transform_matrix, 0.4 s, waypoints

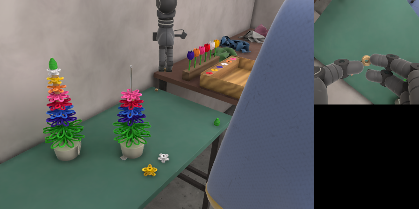R 690 -156 242, -1 -1 -100, -82 58 0, 7, tips 0 -17 159, 15 15 161, -15 9 159. Camera -119 553 674, 67 -56 -49, -63 -78 3
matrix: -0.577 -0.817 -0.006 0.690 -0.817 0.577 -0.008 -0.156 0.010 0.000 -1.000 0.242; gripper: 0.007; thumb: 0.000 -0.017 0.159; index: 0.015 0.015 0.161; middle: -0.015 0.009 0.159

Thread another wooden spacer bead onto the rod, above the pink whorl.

matrix: -0.661 -0.750 -0.013 0.668 -0.750 0.662 -0.009 -0.077 0.015 0.004 -1.000 0.299; gripper: 0.000; thumb: 0.000 -0.014 0.158; index: 0.015 0.010 0.159; middle: -0.015 0.009 0.160
